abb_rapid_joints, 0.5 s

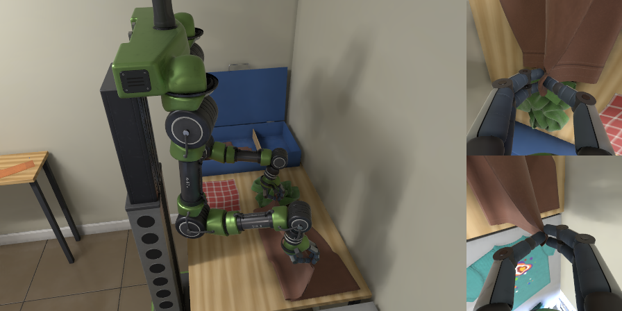R joints 17 -10 116 -2 -112 -18, 441 -312 995, 55 0 -84, 84 0 55, 0, tips 0 -7 142, 12 7 144, -12 9 145. L joints -16 -1 90 6 -110 17, 442 118 888, 31 0 -95, -95 0 -31, 0, tips 0 6 141, 12 -9 145, -12 -8 145. Torso joints 799. Base. Camera 77 -974 1963, 12 80 -59, 99 -16 -1
T_ROB_R: MoveAbsJ [17.1,-10.4,116.0,-2.1,-112.1,-17.8], vmax, fine, tool0;
T_ROB_R: g_MoveTo 0.0;
T_ROB_R: Set_thumb [0.0,-6.7,142.3];
T_ROB_R: Set_index [11.5,7.3,144.2];
T_ROB_R: Set_middle [-11.5,8.5,144.8];
T_ROB_L: MoveAbsJ [-16.0,-1.0,90.2,6.3,-110.3,17.0], vmax, fine, tool0;
T_ROB_L: g_MoveTo 0.0;
T_ROB_L: Set_thumb [0.0,5.9,141.1];
T_ROB_L: Set_index [11.5,-9.0,144.7];
T_ROB_L: Set_middle [-11.5,-8.1,144.5];
Set_torso [799.3];
Set_base [0.0,0.0,0.0];

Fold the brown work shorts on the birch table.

T_ROB_R: MoveAbsJ [16.1,-7.8,111.4,-2.1,-110.6,-16.7], vmax, fine, tool0;
T_ROB_R: Set_thumb [0.0,11.4,132.3];
T_ROB_R: Set_index [11.5,-6.4,138.0];
T_ROB_R: Set_middle [-11.5,-7.0,137.4];
T_ROB_L: MoveAbsJ [-15.7,0.3,87.7,6.4,-109.9,16.5], vmax, fine, tool0;
T_ROB_L: Set_thumb [0.0,-10.4,132.2];
T_ROB_L: Set_index [11.5,5.2,138.2];
T_ROB_L: Set_middle [-11.5,6.7,137.5];
Set_base [-0.1,0.0,0.0];
